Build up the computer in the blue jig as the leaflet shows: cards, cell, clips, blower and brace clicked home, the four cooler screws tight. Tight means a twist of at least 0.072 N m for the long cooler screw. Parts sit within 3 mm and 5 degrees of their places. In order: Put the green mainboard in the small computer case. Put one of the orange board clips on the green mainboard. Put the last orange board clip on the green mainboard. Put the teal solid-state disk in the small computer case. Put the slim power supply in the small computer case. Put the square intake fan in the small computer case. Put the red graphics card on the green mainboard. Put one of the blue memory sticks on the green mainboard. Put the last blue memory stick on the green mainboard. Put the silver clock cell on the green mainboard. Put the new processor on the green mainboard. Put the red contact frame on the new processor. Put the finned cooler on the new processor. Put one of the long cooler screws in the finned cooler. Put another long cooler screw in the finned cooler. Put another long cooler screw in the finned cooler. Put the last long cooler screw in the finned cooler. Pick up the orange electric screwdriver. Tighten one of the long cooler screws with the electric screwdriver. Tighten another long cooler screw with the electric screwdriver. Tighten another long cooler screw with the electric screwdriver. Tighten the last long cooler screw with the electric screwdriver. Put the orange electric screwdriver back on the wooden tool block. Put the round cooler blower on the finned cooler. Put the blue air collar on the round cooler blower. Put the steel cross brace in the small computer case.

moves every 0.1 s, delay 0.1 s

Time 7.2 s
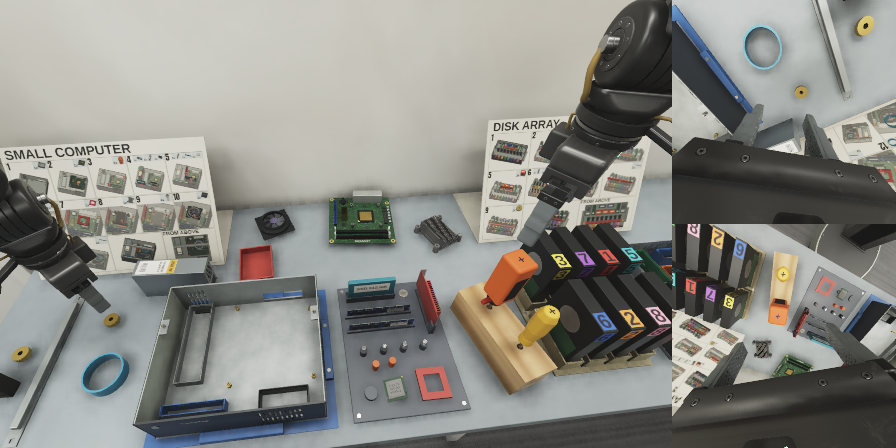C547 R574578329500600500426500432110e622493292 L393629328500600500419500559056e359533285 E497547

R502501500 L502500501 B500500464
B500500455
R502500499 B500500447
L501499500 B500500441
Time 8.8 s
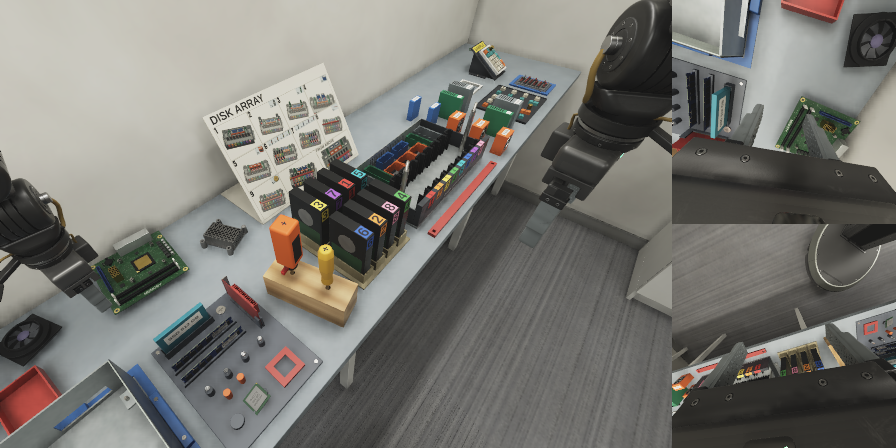C547 R575579328500600500426500432110e620494293 L393629329500600500419500559056e358533282 E497547

B500500453
R499500500 L499500499 B500500461
B500500471
B500500481
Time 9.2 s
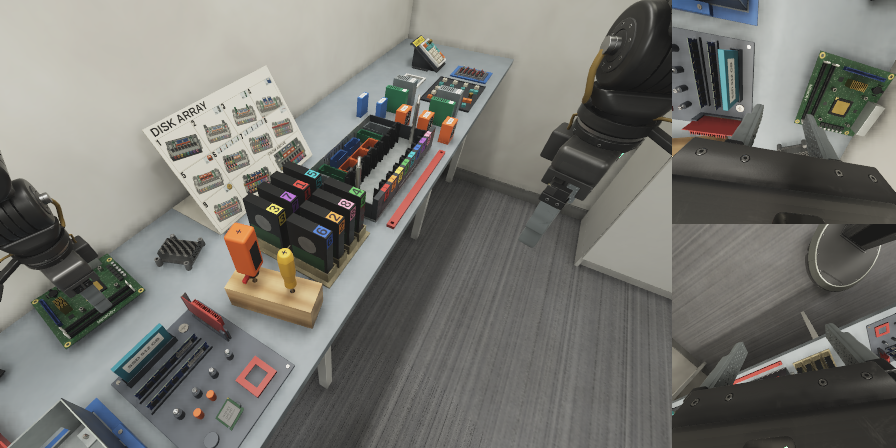C547 R575579328500600500426500432110e621494292 L393629328500600500419500559056e358533284 E497547

R498499500 L499500499 B500500492
L498500499
hold
hold
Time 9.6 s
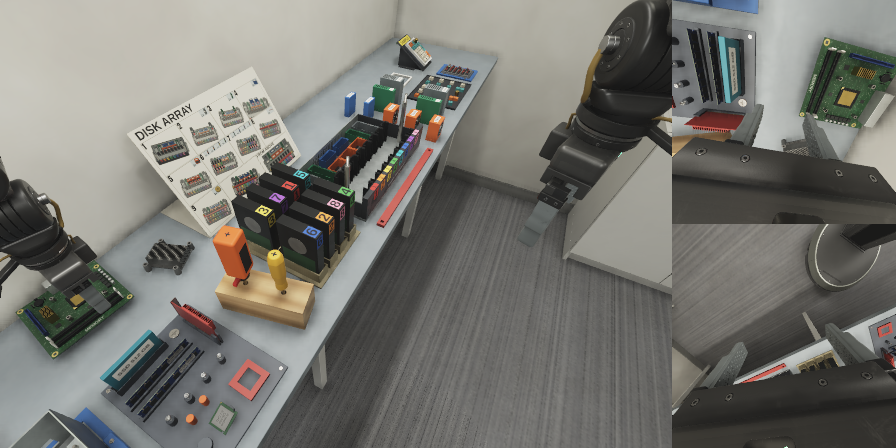C547 R574578329500600500426500432110e622493291 L393629328500600500419500559056e359533285 E497547

hold
hold
L497500500
L492500501
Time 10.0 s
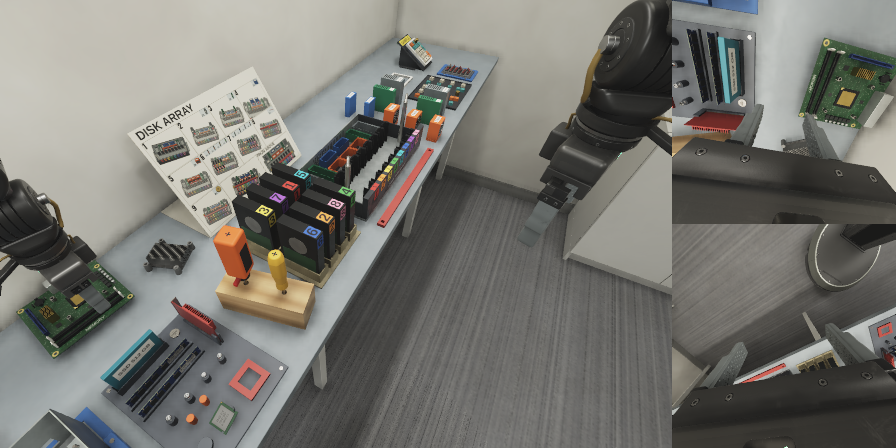C547 R574578329500600500426500432110e622493291 L393629328500600500419500559056e359533285 E497547

L482501502
L471502504
L461504505
L454506507e491511488
